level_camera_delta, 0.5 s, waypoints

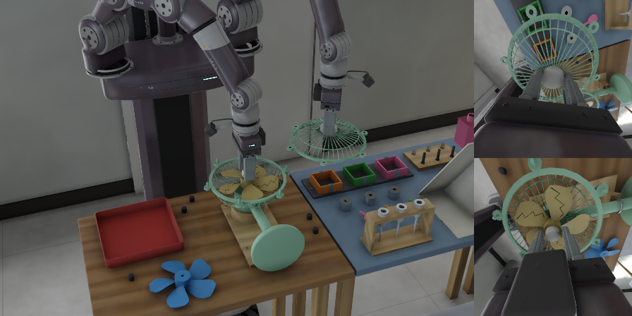R 1 898 1262, 0 100 1, 27 1 -96, 38. L 221 825 1354, -1 100 0, -20 0 -98, 42. Base. Camera 1792, -2 56 83, 100 3 0

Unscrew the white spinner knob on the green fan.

R500500502499633501500 L500500500500501500490 B501499500
